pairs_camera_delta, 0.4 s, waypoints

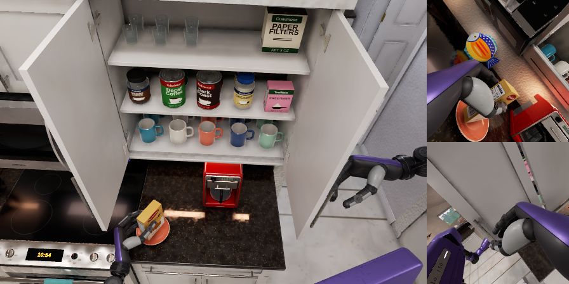R 450 196 1052, -65 72 -23, -73 -52 44, 24, tips 26 57 217, 37 107 219, 7 107 219, -22 108 213, -48 112 191. L -334 389 1518, 71 -52 48, 70 57 -43, 47, tips 25 -42 218, 36 -115 220, 6 -115 219, -22 -112 213, -48 -113 191. Camera 2467, 3 -67 -74

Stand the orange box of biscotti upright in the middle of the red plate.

R: position x=+0 y=+0 z=-1 rotation rx=+0.0 ry=-0.1 rz=-0.1 grip=+1 thumb thumb_x=+0 thumb_y=+0 thumb_z=+0 little little_x=+0 little_y=-1 little_z=+0 | L: position x=+0 y=+9 z=+10 rotation rx=+0.0 ry=+0.0 rz=-0.1 grip=-15 thumb thumb_x=+2 thumb_y=-13 thumb_z=-2 index index_x=+0 index_y=+8 index_z=-2 middle middle_x=+0 middle_y=+4 middle_z=-1 ring ring_x=+1 ring_y=+1 ring_z=+0
